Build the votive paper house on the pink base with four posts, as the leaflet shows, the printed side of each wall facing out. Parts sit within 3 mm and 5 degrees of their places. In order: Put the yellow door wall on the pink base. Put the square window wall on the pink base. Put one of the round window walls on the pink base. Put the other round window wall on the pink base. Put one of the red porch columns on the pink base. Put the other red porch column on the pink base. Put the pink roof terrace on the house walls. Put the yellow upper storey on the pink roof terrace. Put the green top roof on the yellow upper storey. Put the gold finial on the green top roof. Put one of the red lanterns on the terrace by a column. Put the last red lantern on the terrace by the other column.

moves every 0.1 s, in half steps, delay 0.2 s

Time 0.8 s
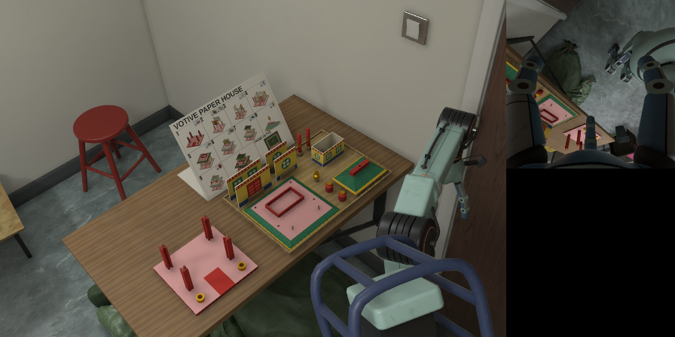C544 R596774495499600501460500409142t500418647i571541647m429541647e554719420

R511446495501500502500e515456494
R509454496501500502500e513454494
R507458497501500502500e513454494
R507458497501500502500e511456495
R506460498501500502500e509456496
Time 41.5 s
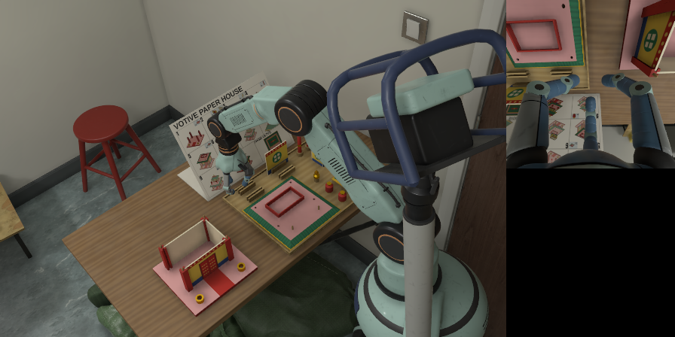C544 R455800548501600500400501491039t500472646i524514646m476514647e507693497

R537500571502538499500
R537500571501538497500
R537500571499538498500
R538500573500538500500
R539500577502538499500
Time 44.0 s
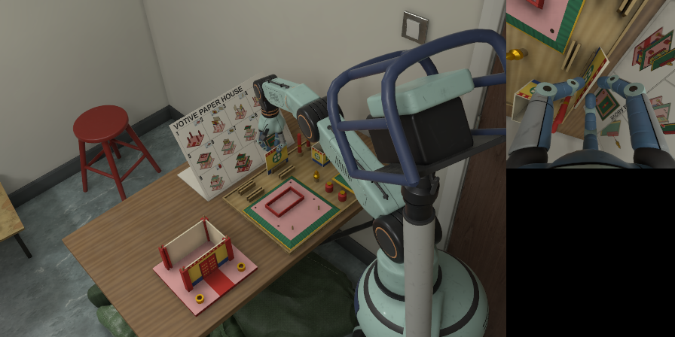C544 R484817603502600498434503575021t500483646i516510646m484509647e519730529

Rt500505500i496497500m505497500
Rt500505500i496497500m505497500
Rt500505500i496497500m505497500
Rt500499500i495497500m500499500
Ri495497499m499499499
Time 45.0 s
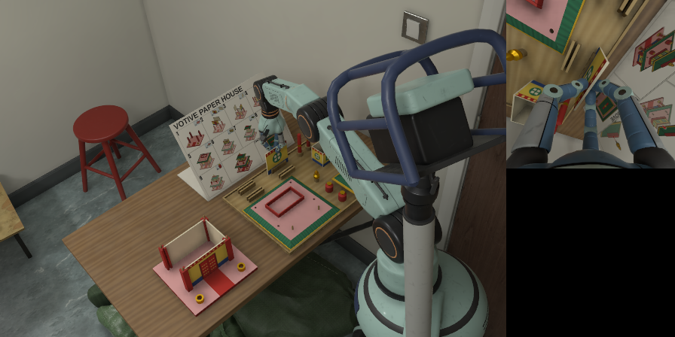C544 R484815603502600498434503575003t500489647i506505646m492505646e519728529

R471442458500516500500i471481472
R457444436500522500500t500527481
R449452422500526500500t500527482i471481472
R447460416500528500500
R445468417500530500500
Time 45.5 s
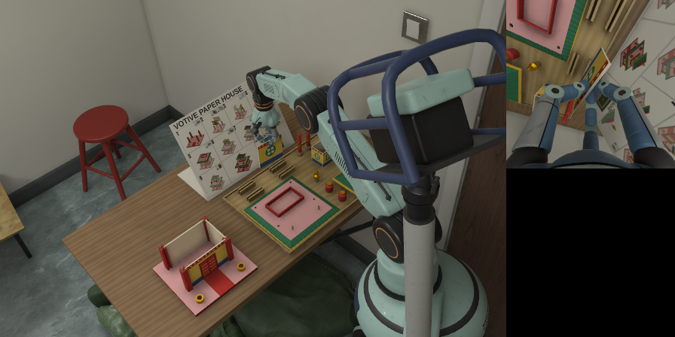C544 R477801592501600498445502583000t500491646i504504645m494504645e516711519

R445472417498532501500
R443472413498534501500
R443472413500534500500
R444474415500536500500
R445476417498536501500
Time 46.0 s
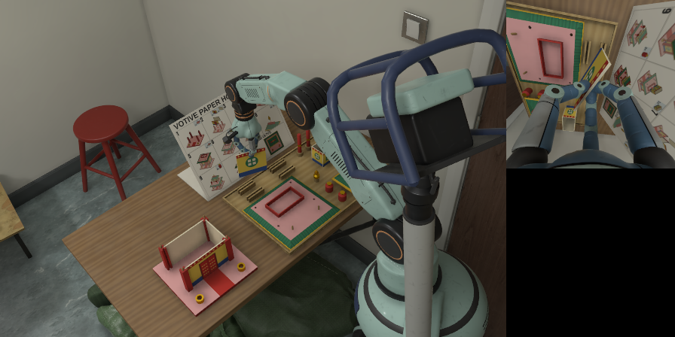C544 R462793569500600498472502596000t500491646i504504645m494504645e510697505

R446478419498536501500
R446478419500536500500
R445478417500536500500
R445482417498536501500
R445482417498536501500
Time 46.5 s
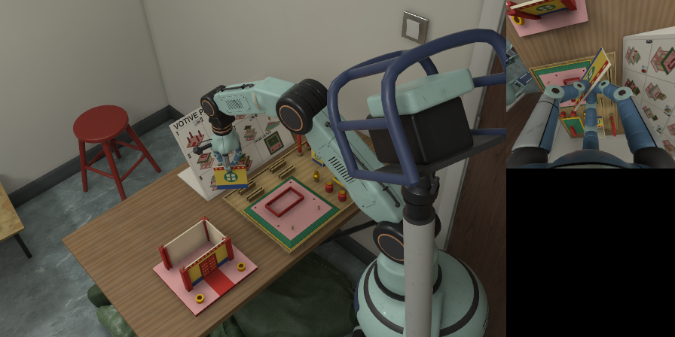C544 R446786546500600499506501600000t500491646i504504645m494504645e506691492

R446484414500536500500
R444484415500536500500
R443484411500536500500
R443486411500536500500
R442488414500534500500
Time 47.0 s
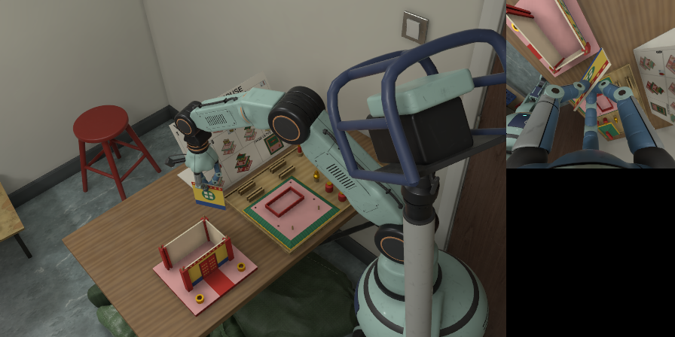C544 R429781520500600499542501591000t500491646i504504645m494504645e501689481

R443490411498532501500
R443492413498530501500
R443496411500528500500
R444506415500524500500
R456518434501520502500
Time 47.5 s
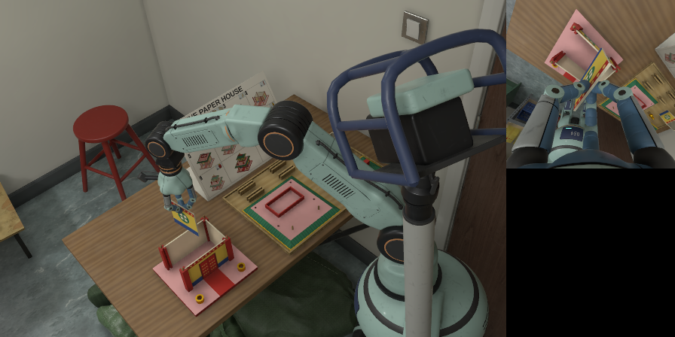C544 R415779499499600499565501576000t500491646i504504645m494504645e493693471

R470532456500514500500
R486536478498508501500
R495532493
R500520500
hold
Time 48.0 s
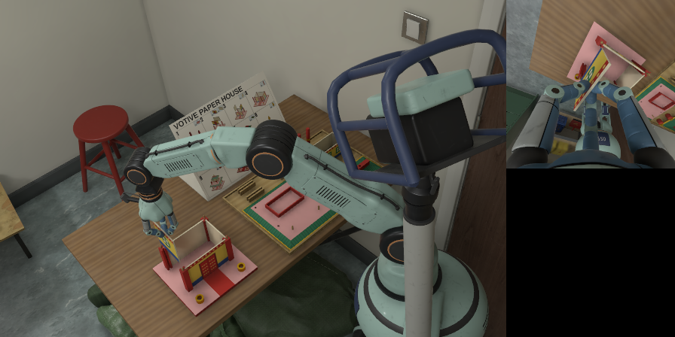C544 R406785486499600499575501566000t500491646i504504645m494504645e487698467

hold
hold
R502508504499498498500
R501516506499496498500
R500518504
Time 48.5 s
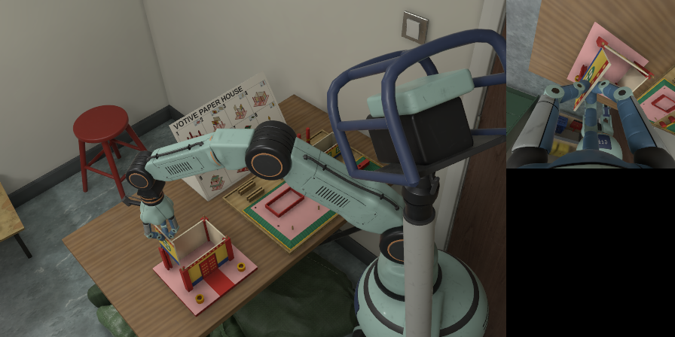C544 R407788486500600499574501567000t500491646i504504645m494504645e487699468

R500514500
R500516500
R500516500
R500510500
hold
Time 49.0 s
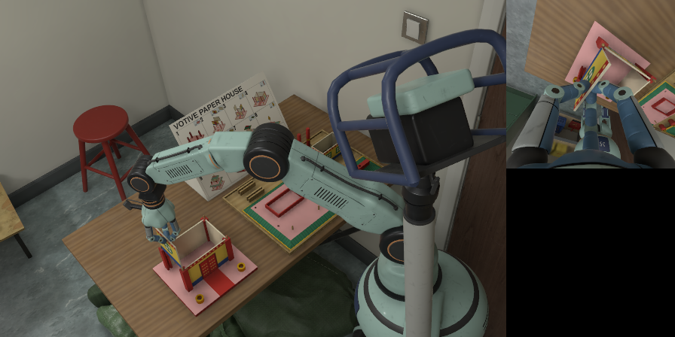C544 R406792487500600499574501567000t500491646i504504645m494504645e486701468

hold
R500516500
R500536500
R500558500
R501570502
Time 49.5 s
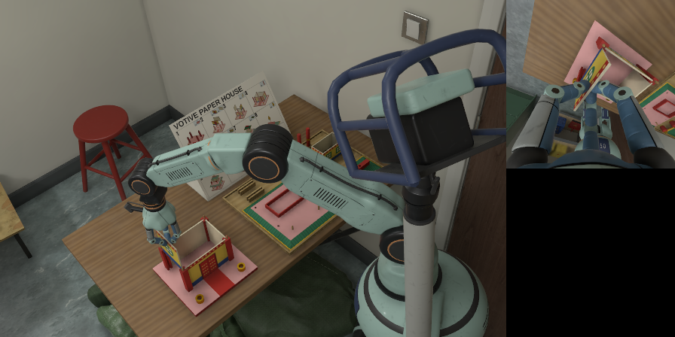C544 R406796487500600499574501567000t500491646i504504645m494504645e485702468

R503574501
R502570499498500501500
R500554500
R500538500500500500500
R500518500
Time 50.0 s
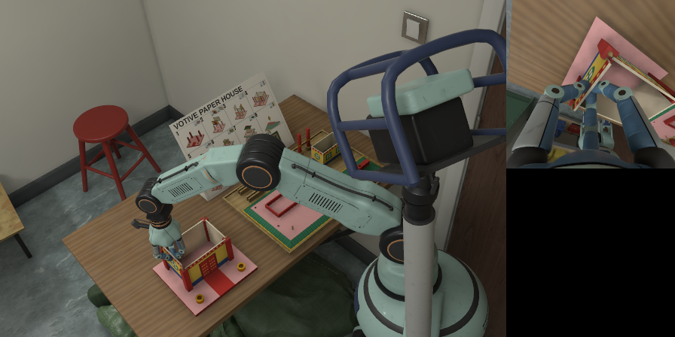C544 R406814487500600498574502567000t500491646i504505645m494504645e480711470

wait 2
Rt500514492i484489488m517490488
Rt500499500i499500500m501500500
Rt500498500i502501500m498501500
Rt500497500i503502500m497502500
Rt500491500i510505500m491504500
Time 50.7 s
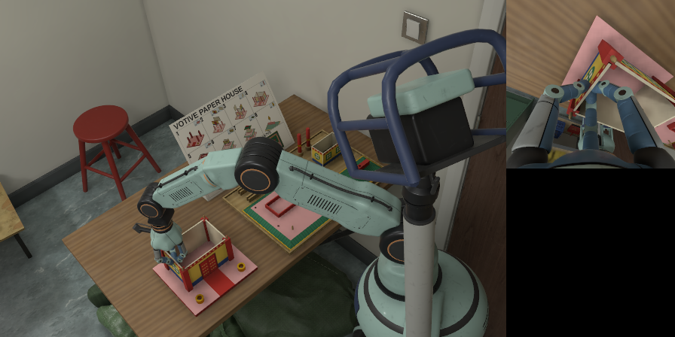C544 R406816487500600498574501567002t500489647i505505646m493505646e480712470

Rt500484500i514506501m488506501
Rt500489500m489506501
Rt500495500m493504501
R500500500i504502500
Rt500501500i502501500
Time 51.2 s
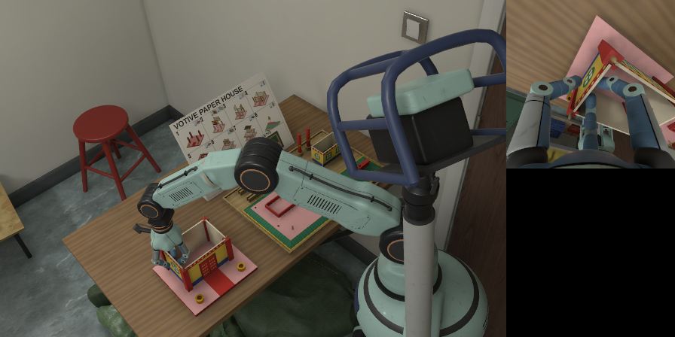C544 R406817487500600498574501567032t500474647i520512647m480512646e480712470

R500492500m499500500
R500478500
R506464508500496500500
R519454524500490500500
R535456546499484498500
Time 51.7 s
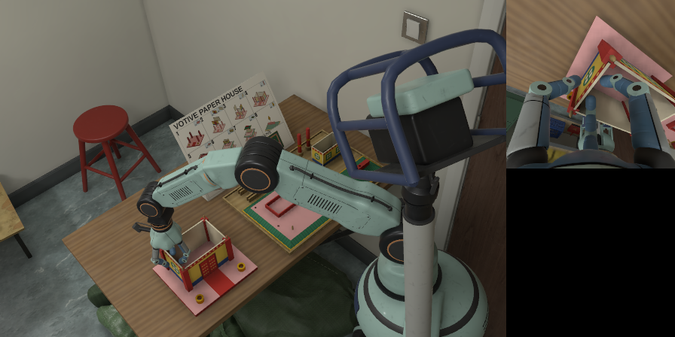C544 R407812487500600498573501568034t500475647i521513647m479512647e481709470

R551464568499478498500
R559476581500474500500
R561484583500474500500
R564488584501472497500
R562490584501468497500
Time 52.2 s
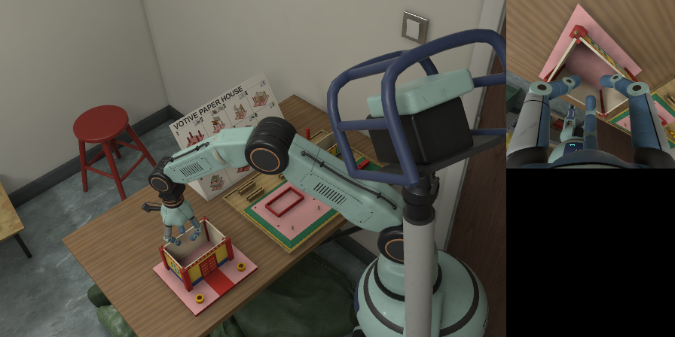C544 R419804503500600498560502580034t500475647i521513647m479512647e490699478

R562492584502466499500
R562492584502466499500
R564492584500466500500
R564494584500464500500
R562494584502462499500
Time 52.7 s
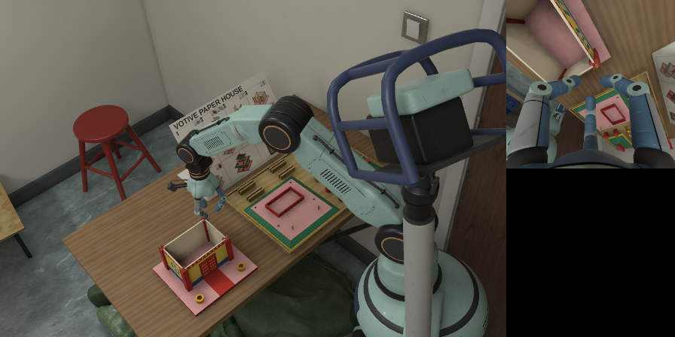C544 R436801526501600499532501595034t500475647i521513647m479512647e499694488

R562494584502462499500
R562494584502462499500
R563494586502462499500
R563494586502462499500
R564494584501462497500
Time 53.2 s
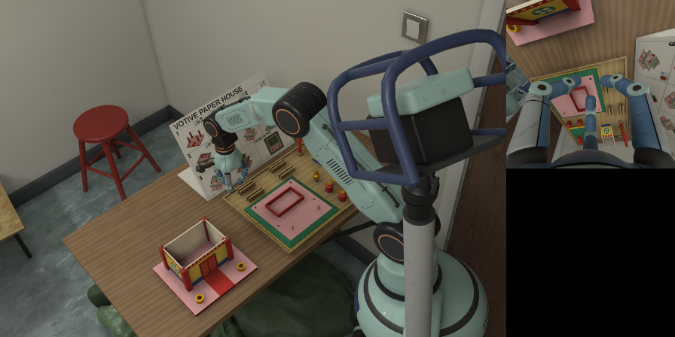C544 R454800549501600500497500600034t500475647i521513647m479512647e507694498

R564496584502462499500
R561498583500462500500
R562496584500462500500
R562496584502464499500
R562496584502464499500
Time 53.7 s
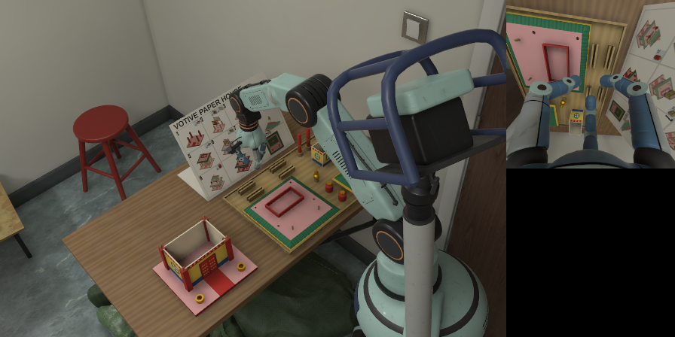C544 R471798572501600500462500592034t500475647i521513647m479512647e515698509

R562498584502466499500
R562498584500468500500
R564500584501468502500
R565504585503470501500
R562508584502472499500
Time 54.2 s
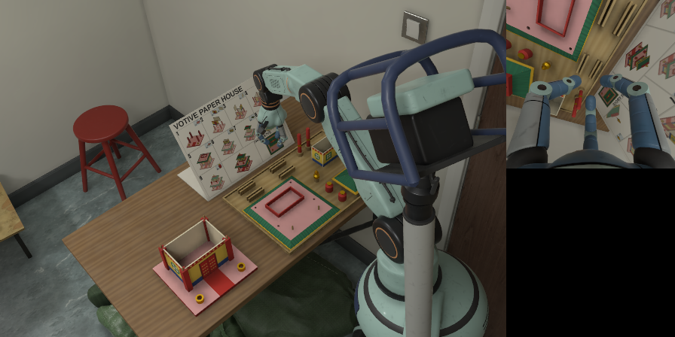C544 R489797595500600501434499575034t500475647i521513647m479512647e524707522

R558522580502476499500
R551536568500480500500
R536542548500484500500
R517540523503490501500
R503528507503496501500
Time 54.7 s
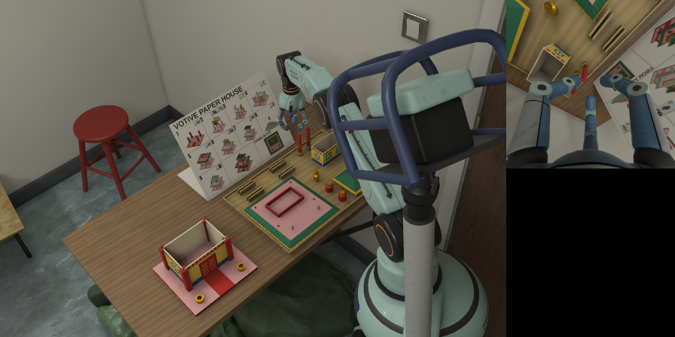C544 R505803616500600501418499558034t500475647i521513647m479512647e531728534

R501512502502498499500
hold
R500500500
hold
R499506498
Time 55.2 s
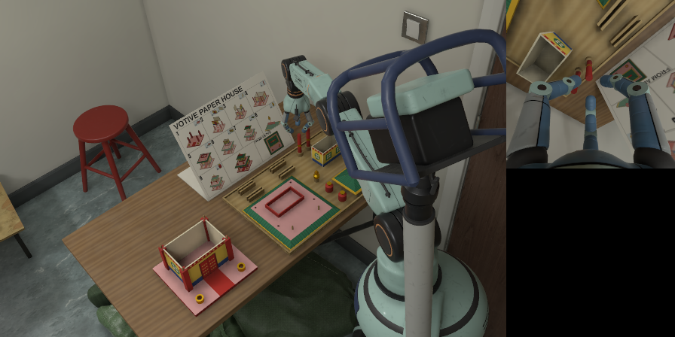C544 R506808618499600502416498555034t500475647i521513647m479512647e532730535

R501520497
R504532498
R502540499
R502542499500502500500
R500538500
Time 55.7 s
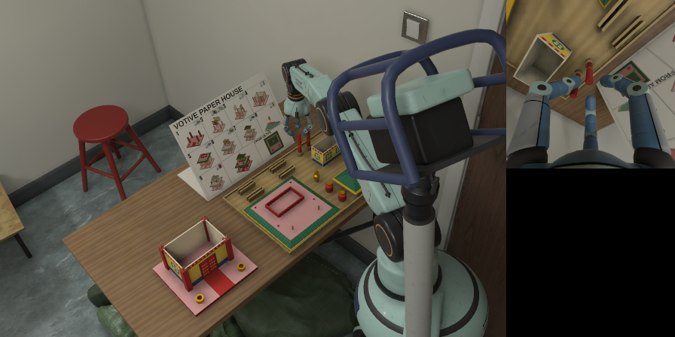C544 R506813617499600502416498555034t500475647i521513647m479512647e531732535

R500524500500500500500
hold
R500502500
hold
hold
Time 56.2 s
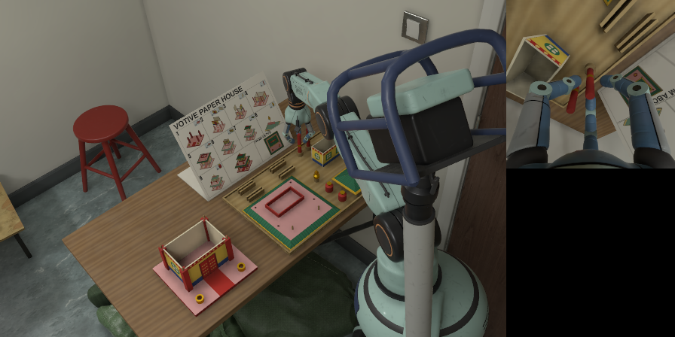C544 R506820617500600502417499555034t500475647i521513647m479512647e531735536

Rt500512500i489494500m510494500
hold
Rt500503499i496497498m504498498
Rt500512494i485491491m516491491
Rt500505498i493496497m507496497
Rt500515494i483490491m517490491
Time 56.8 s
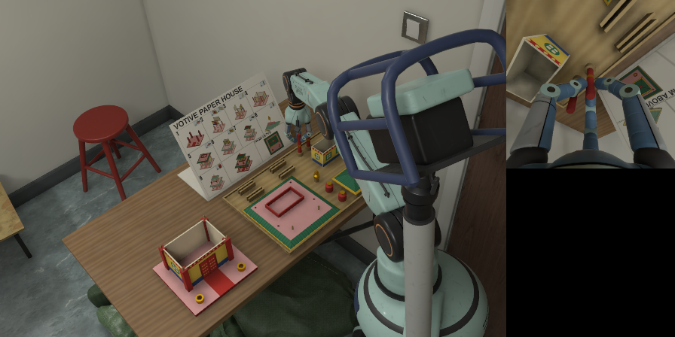C544 R506820617500600502417499555015t500484646i513508646m487508646e531735536

Rt500523487i473484480m527484480
Rt500526483i469482473m530482474
R500492500t500524484i471483475m528483476
R500478500t500523486i473484478m527484479
R499462494t500522487i474484479m526485480
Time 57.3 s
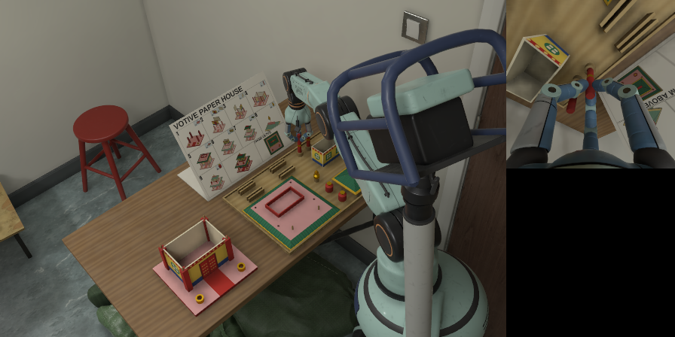C544 R506819617500600502417499555007t500488645i509506645m490506645e531735536

R499450483
R493448459t500521487i474485480m525485480
R488460427
R484472402
R481480390t500520488i475485481m524486482
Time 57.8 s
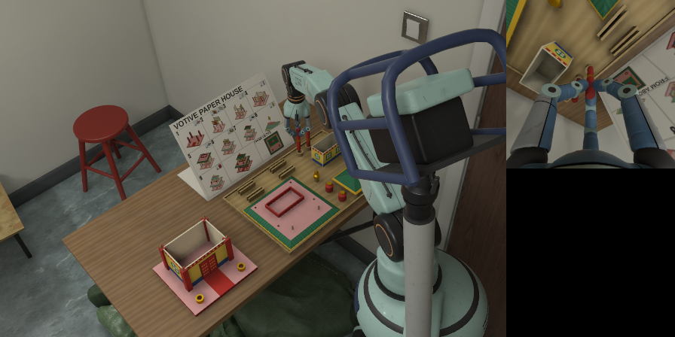C544 R505808608499600502417498555007t500488645i510506645m490506645e530716529

R483488388
R481494389
R479494389
R476494393
R473496392
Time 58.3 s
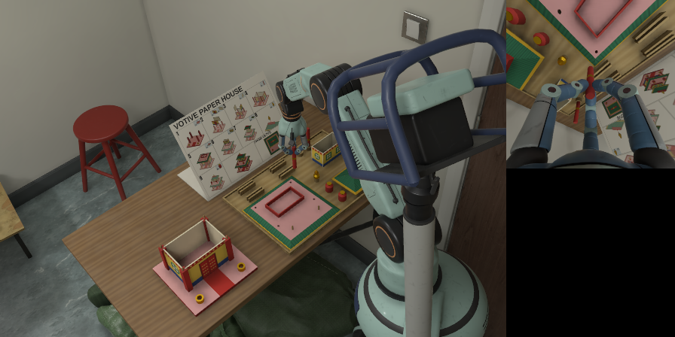C544 R499805578499600503417498555007t500488645i510506645m490506645e527692511

R470496393
R466496395i475486481
R463496394
R460496397
R457496399
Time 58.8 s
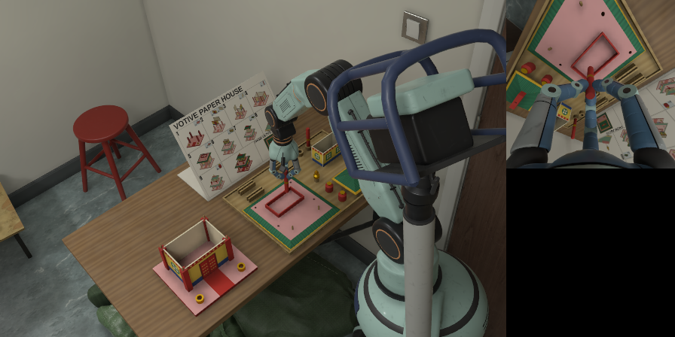C544 R491804549500600503417498556007t500488645i509506645m490506645e523680495

R451496401
R447496401
R444496404
R440498406
R437498409
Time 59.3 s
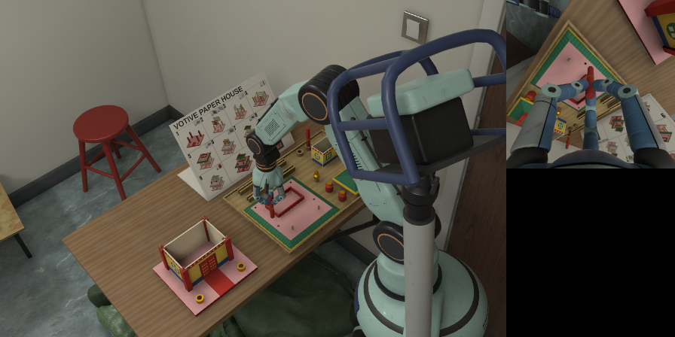C544 R477803522500600503417498555007t500488645i509506645m490506645e519675481

R432498412
R429496415
R427498416
R426498419
R425498421
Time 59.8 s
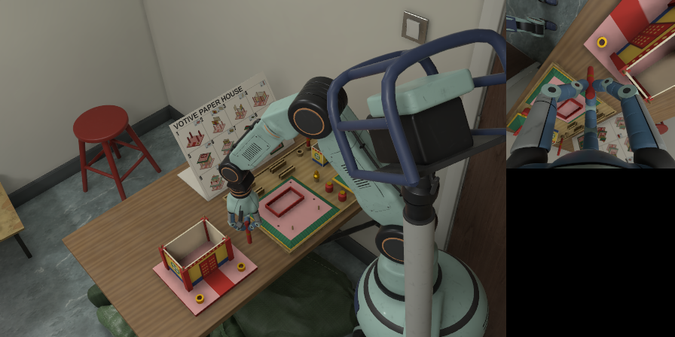C544 R458802498500600502417499556007t500488645i509506645m490506645e512676471

R420500421
R419500424
R419502424
R421508427
R429518435
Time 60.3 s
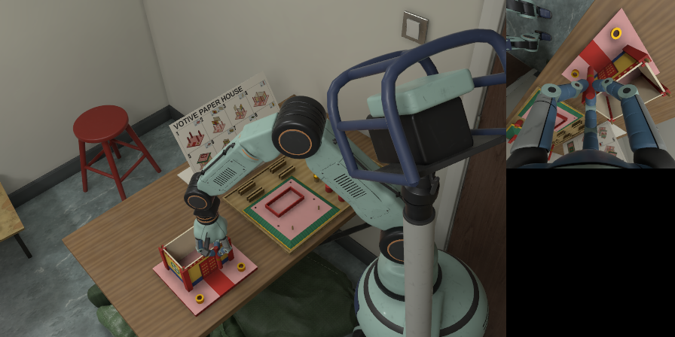C544 R437802477500600502417499556007t500488645i509506645m490506645e501683463

R441530449
R464538467
R486538488
R497528499
hold
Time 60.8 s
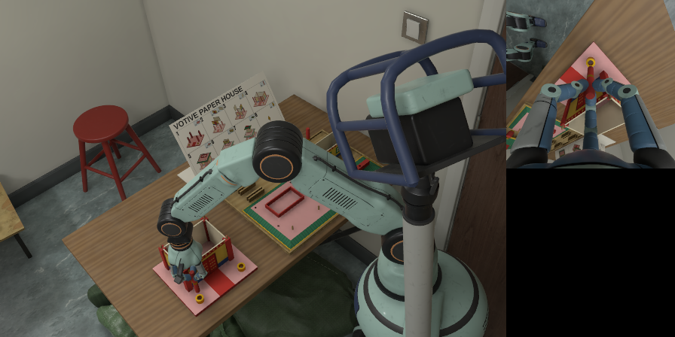C544 R424810465500600502417499555007t500488645i509506645m490506645e490692458

R500504500
hold
hold
R503506501497498499500
R504512500
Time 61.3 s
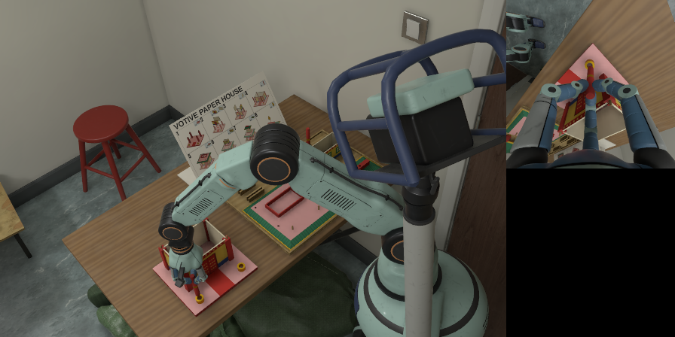C544 R423811465500600502417499555007t500488645i509506645m490506645e490693458

R502514499
R500512500
R500514500
R500518500
R500522500
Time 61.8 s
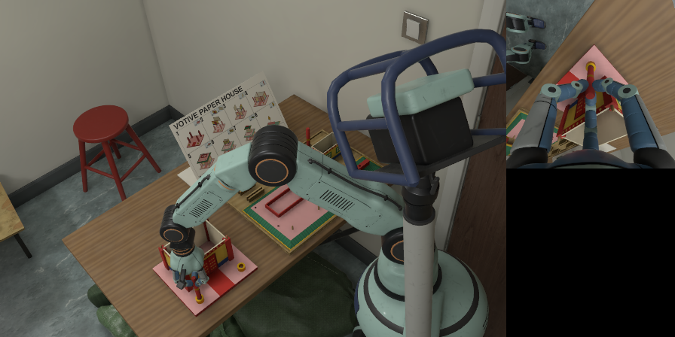C544 R424815465500600500416500555007t500488645i509506645m490506645e488695459

R500520500
R500510500
hold
hold
R500502500499500498500t500515492i481488487m519489487
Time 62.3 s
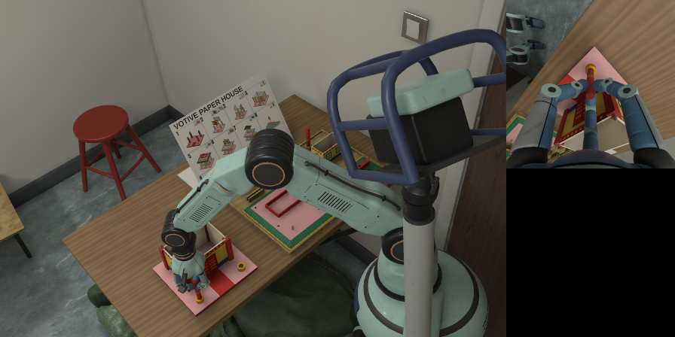C544 R424819465500600500416500555007t500488645i509506645m490506645e487697459

Rt500505497i493496496m507496496
Rt500499500i501501500m499500500
Rt500497500i502502500m497502500
Rt500496500i504502500m496502500
Rt500489500i510506500m490506500
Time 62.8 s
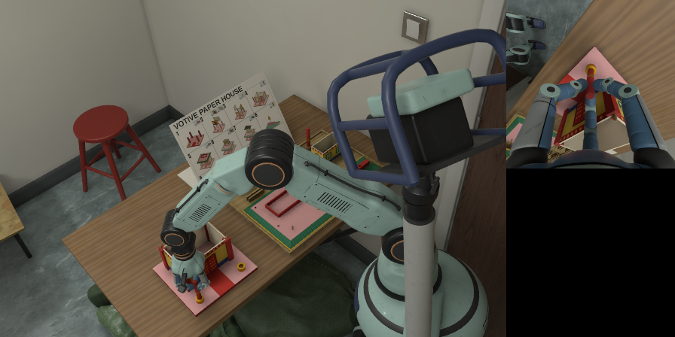C544 R424819465501600500416501555012t500485646i511507645m488507645e486697459

Ri510505501m491505501
Ri507504501
R500496500t500498501
R500482500t500500501
R501464502
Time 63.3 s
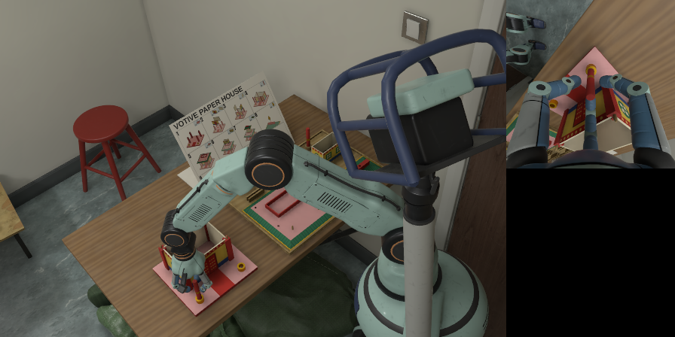C544 R424819465501600500416501555034t500475646i521512646m479512646e487697459

R506440513m500500501
R514424529
R529424553503500501500
R542438573
R548454586
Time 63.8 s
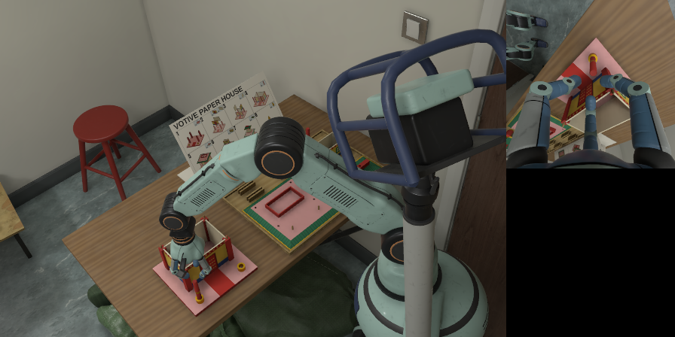C544 R427803472500600501416500555034t500475647i521512646m479512647e495687461

R551468594
R552480595
R554486596502500499500
R554492596
R554498596
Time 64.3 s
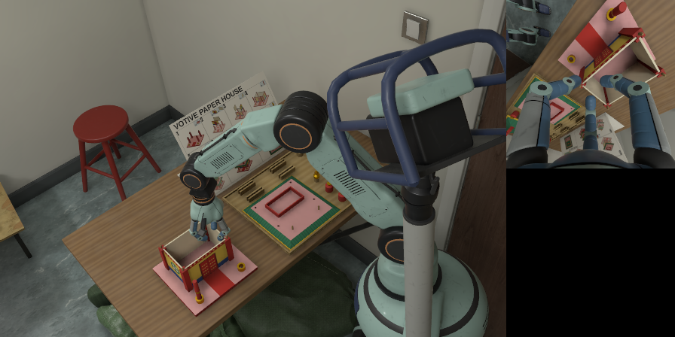C544 R442794497500600501416499555034t500475647i521512646m479512647e506680470

R552500597504500500500
R552502597
R553504595
R554504596
R555504598
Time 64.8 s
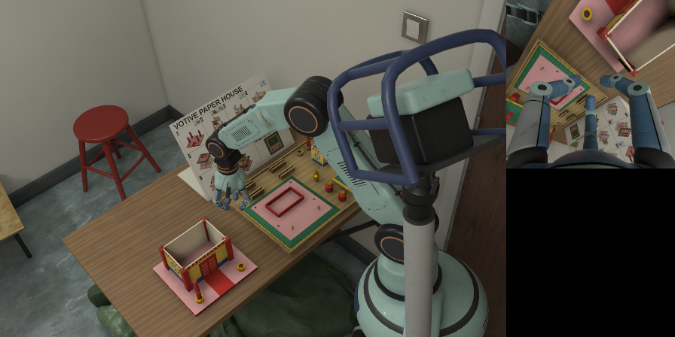C544 R458794526499600503416498555034t500475647i521512646m479512647e512679480

R554504596504500500500
R554506596
R553506595
R552506597
R553506599
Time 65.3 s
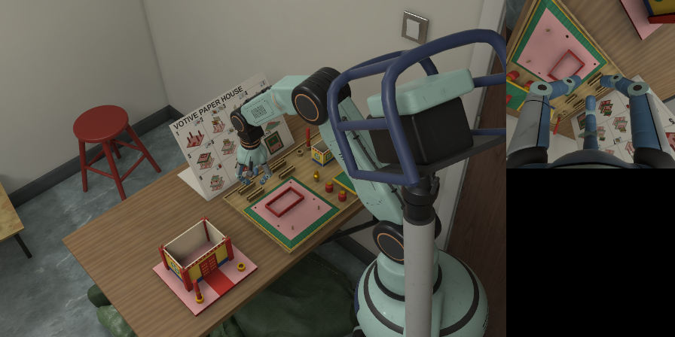C544 R472795549499600504416497555034t500475647i521512646m479512647e517682493

R554506596504502500500
R554506596
R554506596
R554508596503500501500
R555508598
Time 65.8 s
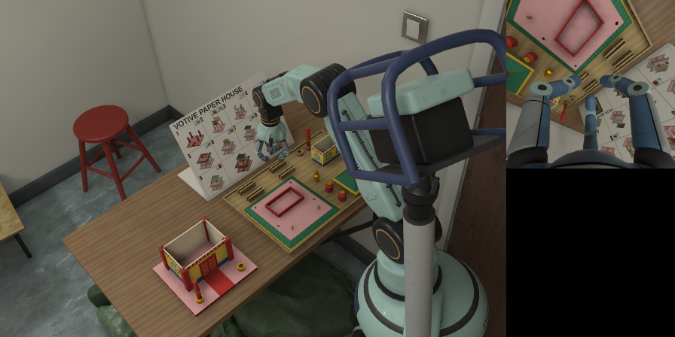C544 R487797576499600505417496555034t500475647i521513646m479512647e523690507

R554508596
R554508596
R552508597504500500500
R555510598
R553514595
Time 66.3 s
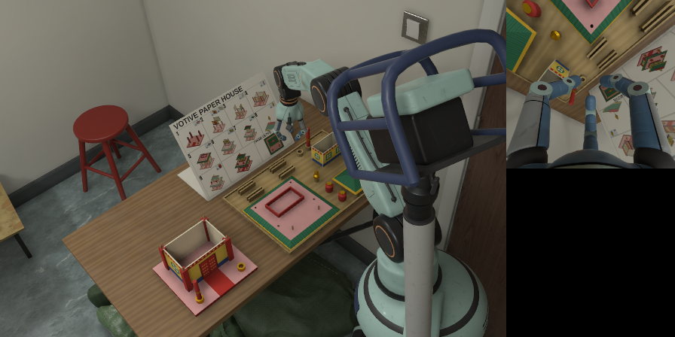C544 R502799603498600507417495555034t500475647i521513646m479512647e529704522

R549524588
R542532578
R526536550
R512534523
R503520507
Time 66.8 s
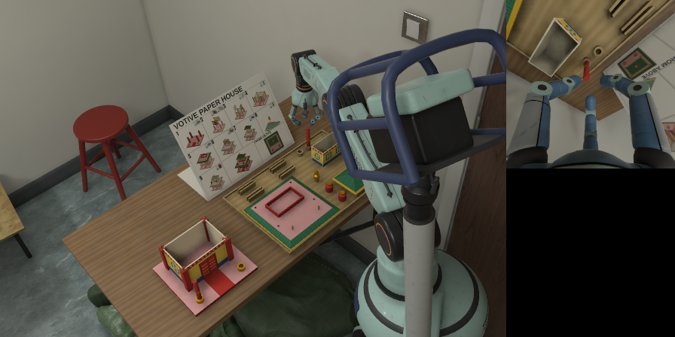C544 R514806624498600507417494555034t500475647i521513646m479512647e536729536

hold
hold
hold
R500512500503500501500
R500526500
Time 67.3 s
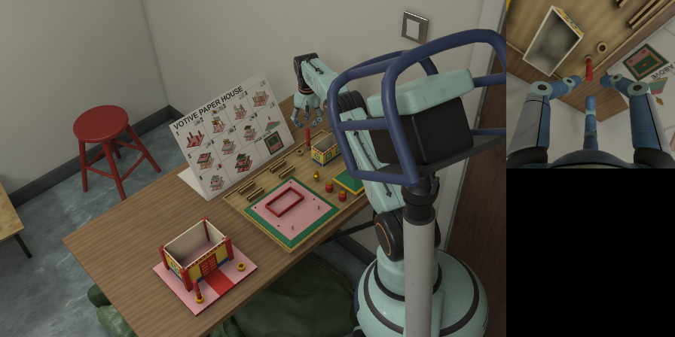C544 R515808625498600508417494555034t500475647i521513646m479512647e537731537

R501538497
R500542500
R500538500
R500530500
R500516500
